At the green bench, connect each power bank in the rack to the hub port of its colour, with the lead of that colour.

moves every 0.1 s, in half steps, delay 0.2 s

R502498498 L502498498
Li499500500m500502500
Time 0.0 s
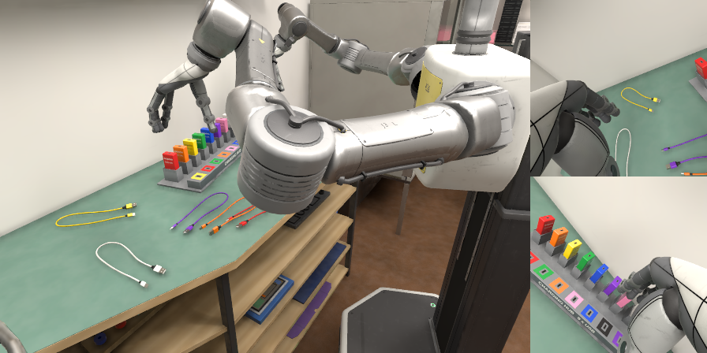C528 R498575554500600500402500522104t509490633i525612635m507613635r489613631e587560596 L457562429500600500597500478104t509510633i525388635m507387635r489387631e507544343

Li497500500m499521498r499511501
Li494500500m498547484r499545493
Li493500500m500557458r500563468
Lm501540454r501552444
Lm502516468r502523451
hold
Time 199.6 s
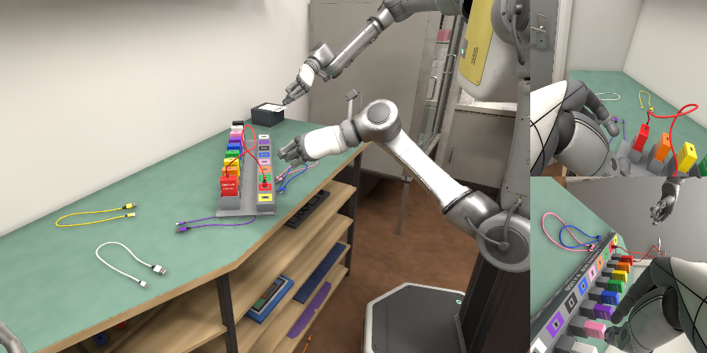C528 R518591566424565499501500400000t517539634i517562636m507547580r489544571e628515605 L514592446448562559578508562016t516472622i517426624m507453581r489456572e612603373

L508514474501488494500e521502515
L504504489
hold
L502500498
hold
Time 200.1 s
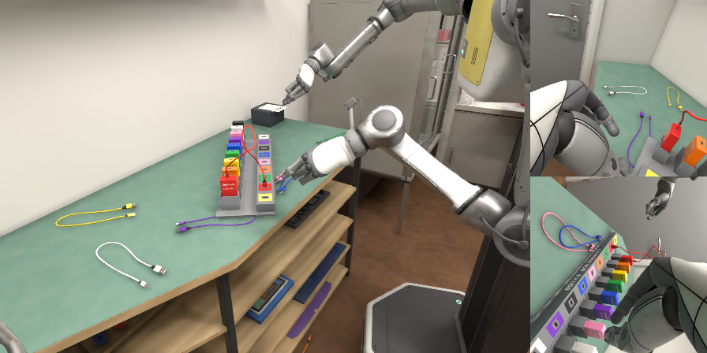C528 R518591566424565499501500400000t517539634i517562636m507547580r489544571e628515605 L516597438445564554570500571016t516472622i517426624m507453581r489457572e621603377

hold
hold
L499500496
L499500494
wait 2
R500510498 L498510500
R498526498 L493526505
R491546497 L486546512
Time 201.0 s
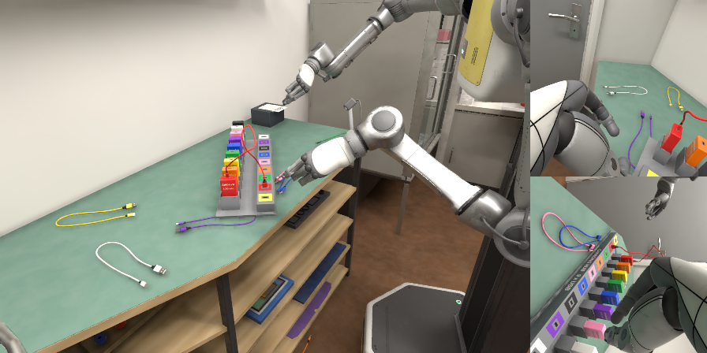C528 R518591566424565499501500400000t517539634i517562636m507547580r489544571e628515605 L516597438445564553570501571016t516472622i517426624m507453581r489457572e621603377

R488566498 L481564517502498500500e492500501
R487584496 L477580520e474500490
R485594494 L473588523e466500489
R483592495 L474584525e470502505
R483584497 L476572524e477502518
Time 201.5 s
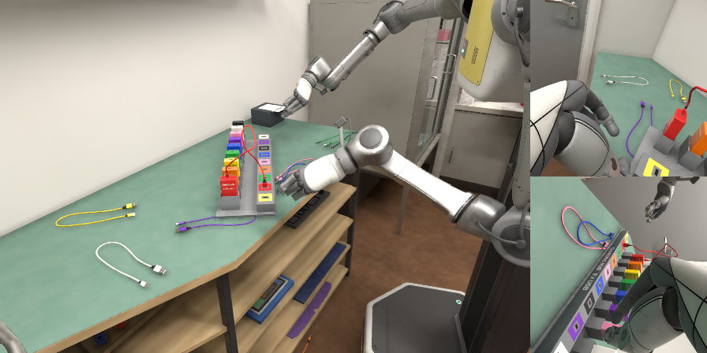C528 R515606566424565499501500400000t517539634i517562636m507547580r489544571e624527603 L511612442445564553570500572016t516472622i517426624m507453581r489457572e619603377

R483568497 L477554522e475504520
R482550499 L479536520e465502510
R481530497 L483522517e460498503
R481516497 L486512512e465498500
R488506498 L491506506e478500502
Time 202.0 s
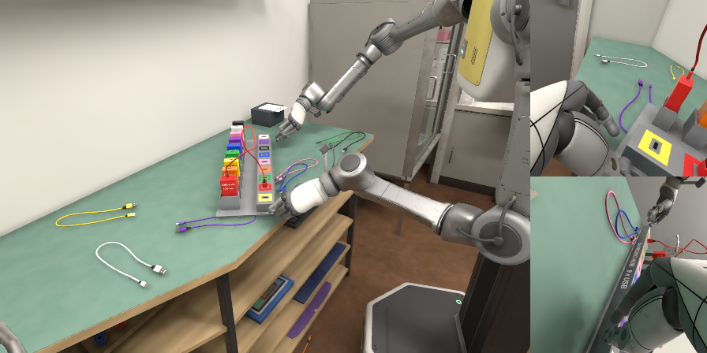C528 R510628566424564499501500400000t517539634i517562636m507547580r489544571e616544595 L504630449445564553570500572016t516472622i517426624m507453581r489457572e612604380

R493502497 L496502503
L498498502
L500498500
hold
hold
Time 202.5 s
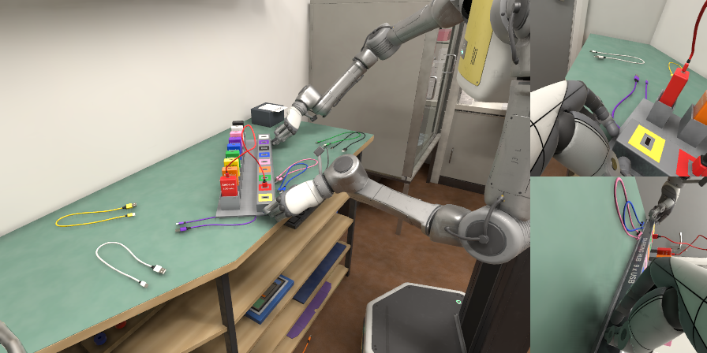C528 R506631566424564499501500400000t517539634i517562636m507547580r489544571e613546593 L501632452445564553570500572016t516472622i517426624m507453581r489457572e607604380

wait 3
R499496496
hold
hold
R502498498
hold
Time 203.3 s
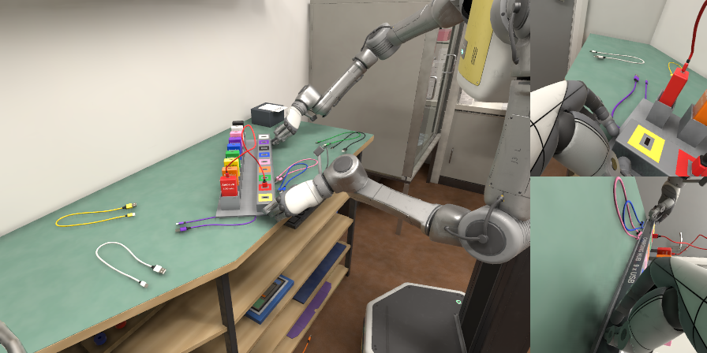C528 R506631566424565499501500400000t517539634i517562636m507547580r489544571e612546593 L501632452445564553570500572016t516472622i517426624m507453581r489457572e607604380

R498498498 L498498500
R496498499 L496498503
R496498499 L494500503
R498498500 L494500503500502500500
R498496502500502502500 L491498506
R497498505500504502500 L485498507500504500500
R497498505500504500500 L481498509
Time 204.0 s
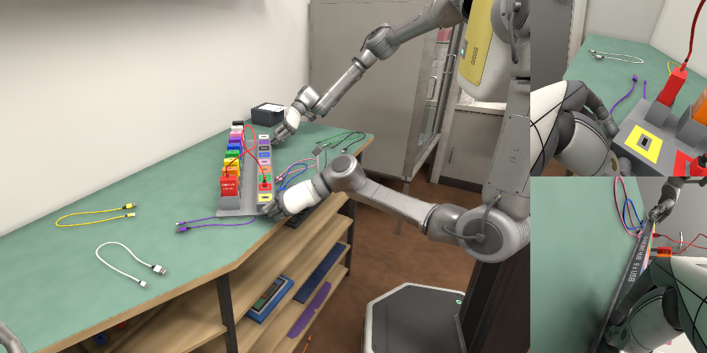C528 R505631566424565499501500400000t517540634i517562636m507547580r489544571e612546592 L500632452445564554570500571018t516473622i517425624m507453581r489457572e606604381

R495498507500504500500 L476498514502504500500t501492499i501506498m500500498r500500498
R495500507500504500500 L474498516t501492499m500500497r500500497
R495500507500504500500t500498501 L475498518500506502500m500500497r500500497
R497500509500504500500 L475498520t501493499m500500497r500500498
R497500509500504500500 L475496520500504500500e467496509
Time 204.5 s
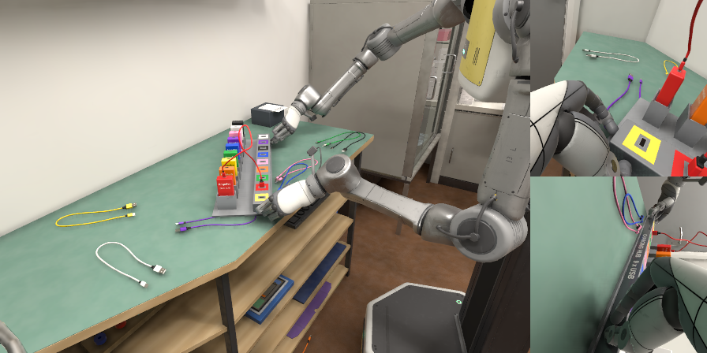C528 R505631568423564502497500400000t517540634i517562636m507547580r489544571e612547592 L497632453447564555572499570021t515476622i517423623m507453579r489456570e602604382

R495500509500504500500 L475496522502506500500
R495500509500504500500 L476496524502506500500
R497500509500504500500 L476496526500506500500
R497500509t500497501 L476496528500506502500
R497500509500504500500 L474498529502508502500t500494500
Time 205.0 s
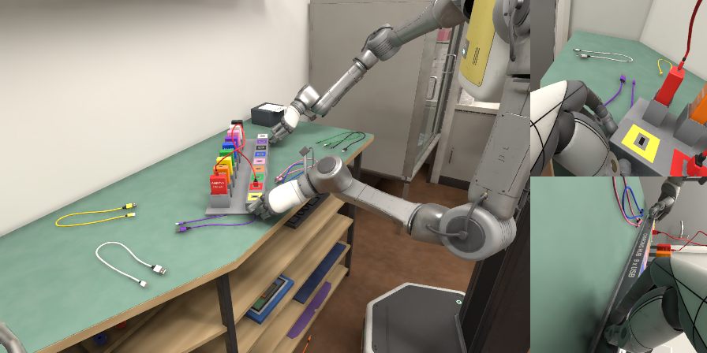C528 R504630570423564505494500400000t517540634i517562636m507547580r489544571e612547592 L492633455449564557574500567021t516475622i517422623m507453576r489456568e597603382

R495500509 L475496531t500495500
R496502511500504500500 L475496532500508500500t500495500
R496502511 L475498532500508500500
R497502509500504500500t500498500 L477498534
R497500509t500498500 L479498532502508500500e469492509
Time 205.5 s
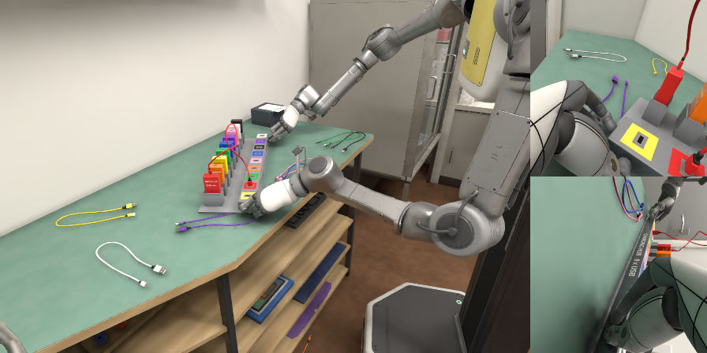C528 R503630572424564508490500400000t517540635i517562636m507547580r489544571e613548592 L487632457450565558576500565021t516473622i517419623m507453576r489456568e593602383

R499500506500502500500 L484498527
R501500504t500501500 L488496524500506502500
L491496522500506502500
hold
hold
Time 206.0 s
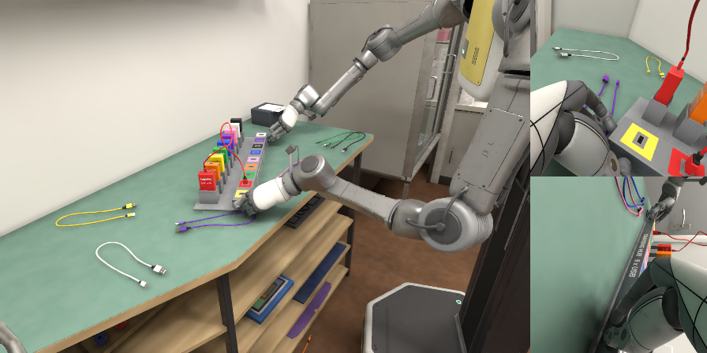C528 R502631574424564510488500401001t516538635i517562636m507547580r489544571e613548592 L483633460452565559577499563021t516473622i517419623m507453576r489456568e588601385

hold
hold
hold
Lt500496499
R502500502 Lt500496499
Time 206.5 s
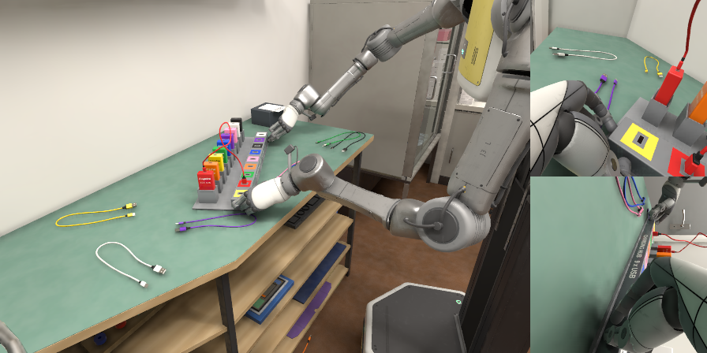C528 R502631574424564510488500401000t517539635i517562636m507547580r489544571e613548592 L482633461452565560578500563020t516473622i516419623m507453576r489456568e588601385

Lt500496499
Lt500496499
L502496510t500496499
Lt500497499
R502498502500502500500 L500496510
R501498504 L494496513500504500500
R501498506500502502500 L489496518
